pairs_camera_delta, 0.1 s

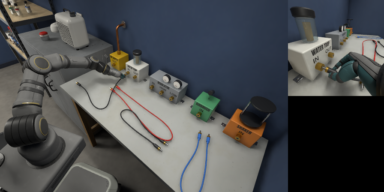R -143 -135 1024, 41 14 90, 79 44 -43, 3, tips 14 28 105, 13 50 105, 5 38 53. Base. Camera 651, 3 -72 -69

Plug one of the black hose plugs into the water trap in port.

position x=-2 y=-6 z=-1 rotation rx=-3.2 ry=+0.3 rz=+3.9 grip=-3 thumb thumb_x=+2 thumb_y=+11 thumb_z=-4 index index_x=+2 index_y=-10 index_z=-3 middle middle_x=+0 middle_y=+0 middle_z=+0
